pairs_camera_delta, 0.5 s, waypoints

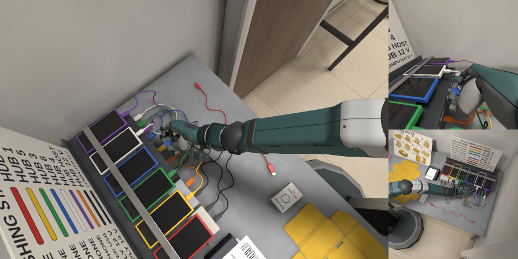R -89 51 625, -60 58 55, -52 -81 28, 1, tips 16 35 106, 19 58 109, 7 45 63. Base. Camera 719, -5 -31 -95

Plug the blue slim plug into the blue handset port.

position x=+92 y=-36 z=+6 rotation rx=-0.2 ry=+1.6 rz=+4.4 grip=-1 thumb thumb_x=+1 thumb_y=+8 thumb_z=-4 index index_x=+1 index_y=-8 index_z=-4 middle middle_x=+0 middle_y=+0 middle_z=+0 | base forward=+0 left=+0 turn_left=+0.0
